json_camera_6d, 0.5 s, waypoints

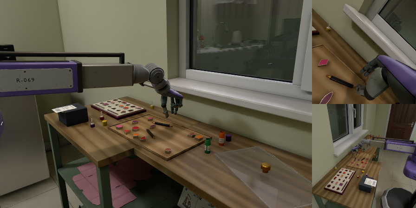R 65 39 1078, 5 95 32, 68 -26 68, 32, tips 15 24 122, 24 71 123, 7 71 123, -9 32 78, -18 32 70. Base. Camera 429, -3 -96 -29
{"arm": {"position": [0.065, 0.039, 1.078], "rotation": [-0.727, -0.183, 0.662, 0.684, -0.262, 0.680], "gripper": 0.032, "thumb": [0.015, 0.024, 0.122], "index": [0.024, 0.071, 0.123], "middle": [0.007, 0.071, 0.123], "ring": [-0.009, 0.032, 0.078], "little": [-0.018, 0.032, 0.070]}, "base": [0.000, 0.000, 0.000]}

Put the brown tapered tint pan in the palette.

{"arm": {"position": [0.138, 0.083, 0.981], "rotation": [-0.760, -0.169, 0.628, 0.648, -0.276, 0.710], "gripper": 0.032, "thumb": [0.015, 0.024, 0.123], "index": [0.024, 0.071, 0.123], "middle": [0.007, 0.071, 0.123], "ring": [-0.009, 0.032, 0.077], "little": [-0.018, 0.032, 0.070]}, "base": [0.000, 0.000, 0.000]}
